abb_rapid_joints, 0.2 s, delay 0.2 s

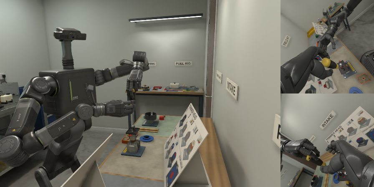R joints 32 44 -40 130 51 -27 96, 394 -1 1182, -7 100 -5, 100 8 0, 61, tips 15 9 125, 21 84 125, 4 85 125, -12 85 121, -27 87 109. L joints 108 46 -87 110 114 -65 -11, 386 75 1205, 0 1 -100, -23 97 1, 38, tips 15 -20 124, 24 -73 125, 6 -73 126, -10 -40 63, -22 -40 57. Torso joints 383. Base. Camera 928 -793 1420, -48 85 -20, 87 49 -3
T_ROB_R: MoveAbsJ [32.0,44.2,-40.3,129.5,51.4,-26.5,96.2], vmax, fine, tool0;
T_ROB_R: g_MoveTo 60.7;
T_ROB_R: Set_thumb [15.2,8.8,124.6];
T_ROB_R: Set_index [21.2,84.2,125.4];
T_ROB_R: Set_middle [4.3,84.7,125.0];
T_ROB_R: Set_ring [-12.1,84.5,121.4];
T_ROB_R: Set_little [-27.3,86.8,108.7];
T_ROB_L: MoveAbsJ [108.0,45.5,-86.7,110.3,114.1,-64.6,-11.0], vmax, fine, tool0;
T_ROB_L: g_MoveTo 37.8;
T_ROB_L: Set_thumb [14.5,-20.4,124.1];
T_ROB_L: Set_index [23.8,-73.2,125.2];
T_ROB_L: Set_middle [6.1,-73.0,125.7];
T_ROB_L: Set_ring [-9.9,-40.5,63.5];
T_ROB_L: Set_little [-22.0,-40.2,56.8];
Set_torso [382.6];
Set_base [0.0,0.0,0.0];

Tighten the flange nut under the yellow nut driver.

T_ROB_R: MoveAbsJ [32.1,44.2,-40.3,129.5,51.5,-26.5,96.2], vmax, fine, tool0;
T_ROB_R: g_MoveTo 60.6;
T_ROB_R: Set_thumb [15.3,8.4,124.3];
T_ROB_R: Set_index [21.0,84.8,125.0];
T_ROB_R: Set_middle [4.4,84.8,124.9];
T_ROB_R: Set_ring [-12.1,84.7,121.4];
T_ROB_R: Set_little [-27.2,86.8,108.7];
T_ROB_L: MoveAbsJ [122.1,43.0,-97.7,123.7,87.7,-66.3,55.2], vmax, fine, tool0;
T_ROB_L: g_MoveTo 37.9;
T_ROB_L: Set_thumb [14.6,-20.1,124.1];
T_ROB_L: Set_index [23.8,-72.7,125.1];
T_ROB_L: Set_middle [6.1,-73.1,125.7];
T_ROB_L: Set_ring [-9.9,-40.5,65.4];
T_ROB_L: Set_little [-21.6,-39.8,58.0];
Set_base [0.0,-0.1,0.0];
